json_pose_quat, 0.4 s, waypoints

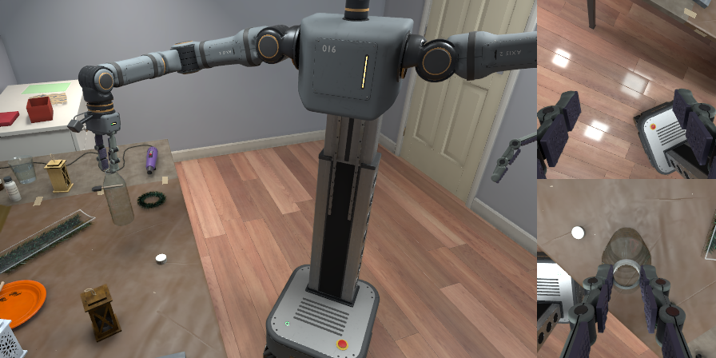R 457 -550 306, 14 3 -99, 0 -100 -3, 25. L 499 393 498, 39 -33 -86, -34 -92 20, 84. Camera 1093 231 807, -78 -36 -52, -42 91 0
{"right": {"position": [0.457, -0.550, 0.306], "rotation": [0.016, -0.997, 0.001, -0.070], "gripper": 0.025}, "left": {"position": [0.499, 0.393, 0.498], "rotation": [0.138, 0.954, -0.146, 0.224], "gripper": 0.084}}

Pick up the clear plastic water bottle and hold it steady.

{"right": {"position": [0.526, -0.467, 0.297], "rotation": [0.017, -0.997, -0.001, -0.070], "gripper": 0.023}, "left": {"position": [0.567, 0.405, 0.370], "rotation": [0.214, 0.885, -0.219, 0.350]}}
